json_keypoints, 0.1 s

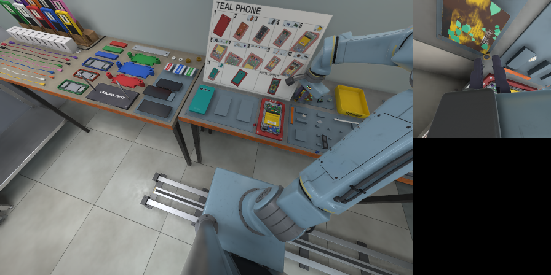R 557 -47 853, 0 1 -100, -77 -64 -1, 17. Base. Camera 1 204 1310, 44 14 -89, 31 -95 0
{"arm": {"points": [556.4, -47.8, 973.5, 571.2, -35.4, 853.6, 542.8, -58.8, 853.3]}, "base": [0.0, 0.0, 0.000]}

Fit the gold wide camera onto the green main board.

{"arm": {"points": [555.8, -47.4, 966.6, 570.6, -35.1, 846.8, 542.2, -58.5, 846.5]}}
